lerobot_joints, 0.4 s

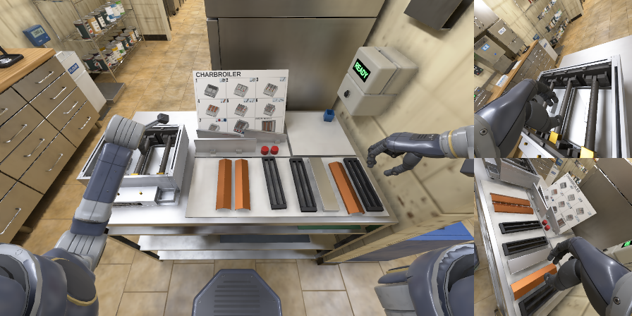R joints 84 58 -48 98 84 -102 -38, 395 -402 237, 0 0 -100, 77 64 0, 26, tips 15 27 125, 24 68 126, 6 67 126, -10 40 66, -21 39 60. L joints 51 42 -57 104 0 -97 51, 527 342 166, 11 10 -99, -74 -66 -15, 26, tips 15 -26 125, 24 -67 125, 7 -67 125, -10 -40 66, -21 -39 60. Torso joints 674. Base. Head 0 52. Camera 108 -1 648, 61 0 -79, 0 -100 0
{"right_j1.pos": 84.1, "right_j2.pos": 58.4, "right_j3.pos": -48.2, "right_j4.pos": 98.1, "right_j5.pos": 83.9, "right_j6.pos": -102.1, "right_j7.pos": -37.6, "right_grip.pos": 27, "right_thumb_x.pos": 15.0, "right_thumb_y.pos": 26.6, "right_thumb_z.pos": 124.5, "right_index_x.pos": 24.3, "right_index_y.pos": 67.5, "right_index_z.pos": 125.5, "right_middle_x.pos": 6.5, "right_middle_y.pos": 67.4, "right_middle_z.pos": 125.6, "right_ring_x.pos": -10.3, "right_ring_y.pos": 40.4, "right_ring_z.pos": 65.7, "right_little_x.pos": -21.0, "right_little_y.pos": 38.7, "right_little_z.pos": 59.6, "left_j1.pos": 50.5, "left_j2.pos": 41.6, "left_j3.pos": -56.9, "left_j4.pos": 104.1, "left_j5.pos": 0.4, "left_j6.pos": -97.0, "left_j7.pos": 50.5, "left_grip.pos": 27, "left_thumb_x.pos": 14.9, "left_thumb_y.pos": -26.1, "left_thumb_z.pos": 124.6, "left_index_x.pos": 23.9, "left_index_y.pos": -67.4, "left_index_z.pos": 125.2, "left_middle_x.pos": 6.6, "left_middle_y.pos": -67.1, "left_middle_z.pos": 125.0, "left_ring_x.pos": -9.7, "left_ring_y.pos": -40.4, "left_ring_z.pos": 66.0, "left_little_x.pos": -21.5, "left_little_y.pos": -38.9, "left_little_z.pos": 59.6, "t1.pos": 673.5, "forward.pos": 0.0, "left.pos": 0.0, "turn_left.pos": 0.0, "pan.pos": 0.0, "tilt.pos": 52.0}

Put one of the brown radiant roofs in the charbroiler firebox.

{"right_j1.pos": 84.1, "right_j2.pos": 58.4, "right_j3.pos": -48.3, "right_j4.pos": 98.1, "right_j5.pos": 83.9, "right_j6.pos": -102.0, "right_j7.pos": -37.6, "right_grip.pos": 27, "right_thumb_x.pos": 14.9, "right_thumb_y.pos": 25.8, "right_thumb_z.pos": 123.8, "right_index_x.pos": 24.3, "right_index_y.pos": 66.8, "right_index_z.pos": 125.5, "right_middle_x.pos": 6.5, "right_middle_y.pos": 67.3, "right_middle_z.pos": 125.7, "right_ring_x.pos": -10.4, "right_ring_y.pos": 40.4, "right_ring_z.pos": 65.4, "right_little_x.pos": -20.6, "right_little_y.pos": 38.6, "right_little_z.pos": 59.7, "left_j1.pos": 54.0, "left_j2.pos": 39.3, "left_j3.pos": -60.2, "left_j4.pos": 111.4, "left_j5.pos": 16.5, "left_j6.pos": -89.2, "left_j7.pos": 31.6, "left_grip.pos": 27, "left_thumb_x.pos": 15.1, "left_thumb_y.pos": -26.4, "left_thumb_z.pos": 124.1, "left_index_x.pos": 23.9, "left_index_y.pos": -67.0, "left_index_z.pos": 125.2, "left_middle_x.pos": 6.6, "left_middle_y.pos": -66.4, "left_middle_z.pos": 124.9, "left_ring_x.pos": -9.8, "left_ring_y.pos": -40.4, "left_ring_z.pos": 66.0, "left_little_x.pos": -21.1, "left_little_y.pos": -39.0, "left_little_z.pos": 59.1, "t1.pos": 673.5, "forward.pos": 0.0, "left.pos": -0.1, "turn_left.pos": 0.0, "pan.pos": 0.0, "tilt.pos": 52.0}
